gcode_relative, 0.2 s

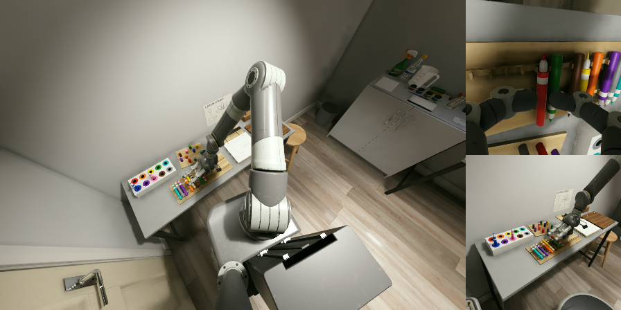R 456 126 810, -10 39 -92, -23 89 40, 12, tips 0 -19 158, 30 124 157, 0 17 160, -30 122 160. Base. Camera 3 129 1703, 48 -21 -85, -40 -92 0

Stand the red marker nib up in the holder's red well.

G91 G1 X-1.7 Y6.4 Z-14.1 A0.0 B0.0 C0.0 S12.2
